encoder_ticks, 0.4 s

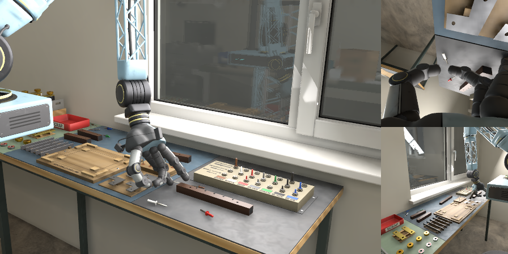R joints 16 43 -12 140 -91 24 64, 340 -309 47, -25 -46 -85, 96 -2 -27, 15, tips 0 -20 158, 30 125 156, 0 18 160, -30 125 157. Torso joints 513. Camera -449 -945 509, 80 53 -27, 55 -83 2
2234,2535,1915,3641,1014,2319,2772,15,0,-20,158,30,125,156,0,18,160,-30,125,157,513

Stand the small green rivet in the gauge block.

2226,2533,1929,3628,1080,2333,2718,15,0,-21,157,30,125,157,0,18,160,-30,124,157,513
